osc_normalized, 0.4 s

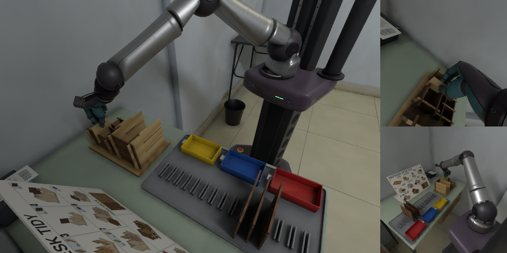R 723 -272 128, 5 -2 -100, 43 -90 4, 0, tips 15 39 124, 21 55 125, 4 54 123, -10 40 66, -21 39 59. Base. Camera 767 361 558, -44 -61 -66, -79 61 -5

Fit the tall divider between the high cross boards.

[0.001, 0.003, -0.014, 0.000, 0.000, 0.000, 1.00, 0.000, 0.000, 0.000, 0.000, 0.000, 0.000, 0.000, 0.000, 0.000, 0.000, 0.000, 0.000, 0.000, 0.000, 0.000, 0.000, 0.000, 0.000]
